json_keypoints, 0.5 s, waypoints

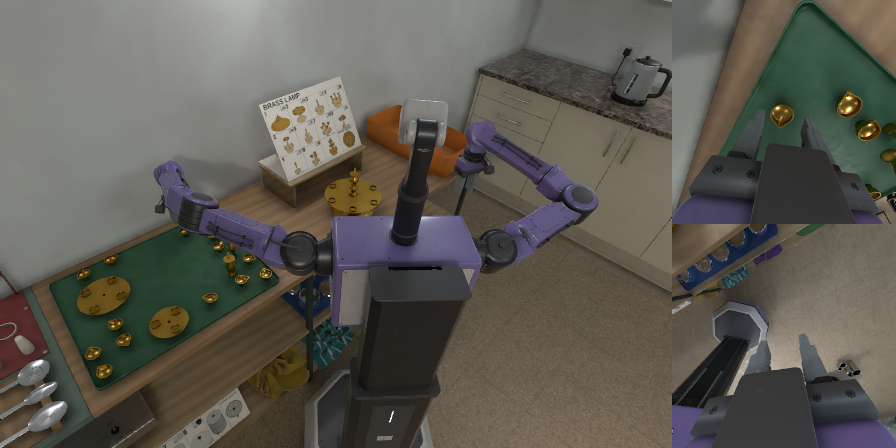R 456 -308 1029, 0 0 -100, 42 -91 0, 42. L 466 674 867, 0 -1 -100, -48 -87 0, 53. Base. Camera -620 221 1832, 74 -6 -67, -5 -100 4
{"right": {"points": [456.5, -308.0, 1149.2, 442.9, -279.6, 1029.3, 469.1, -335.9, 1029.1]}, "left": {"points": [465.9, 674.6, 986.6, 448.5, 641.8, 866.7, 484.1, 706.1, 866.4]}, "base": [0.0, 0.0, 0.000]}

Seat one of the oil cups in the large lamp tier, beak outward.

{"right": {"points": [456.8, -308.5, 1149.1, 443.2, -280.0, 1029.2, 469.4, -336.3, 1029.0]}, "left": {"points": [464.9, 676.1, 947.9, 447.3, 644.2, 827.8, 482.7, 708.5, 828.0]}}
